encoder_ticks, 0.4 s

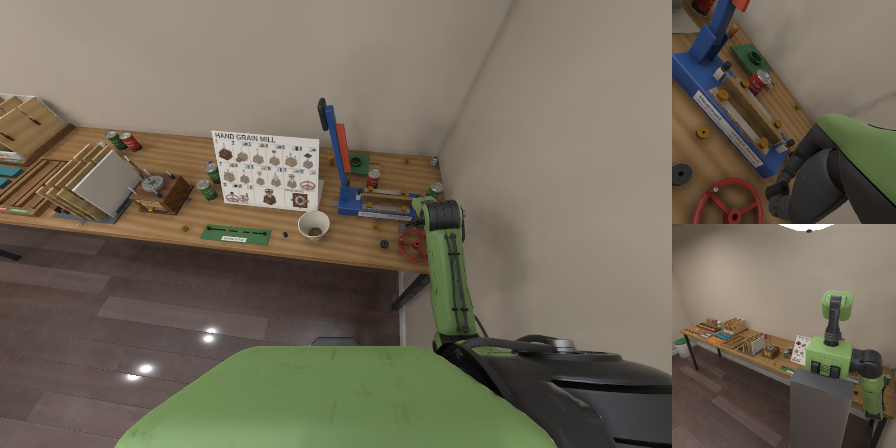R joints 6 14 115 -84 -1, 496 -264 206, 0 -25 -97, 100 -1 0, 3, tips 15 34 124, 16 59 125, 7 45 63, -10 43 55. Torso joints 923. Base. Head 0 58. Camera 119 -1 803, 53 0 -85, 0 -100 0
2117,2205,3357,1089,2035,3,15,34,124,16,59,125,7,45,63,-10,43,55,923,0,0,2048,2048,2707

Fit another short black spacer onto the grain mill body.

2117,2204,3356,1090,2034,0,16,44,121,18,49,122,7,45,63,-10,42,56,923,0,0,2187,2048,2707
